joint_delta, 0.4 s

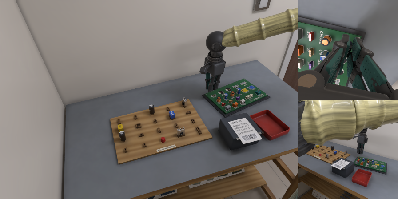R joints 113 58 52 104 -82 -70 -35, 724 -386 80, 0 -1 -100, 97 -25 0, 7. Torso joints 680. Base. Camera 171 311 766, 65 -40 -65, -59 -80 -9

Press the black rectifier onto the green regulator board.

R488509487497488520461493 B500500500
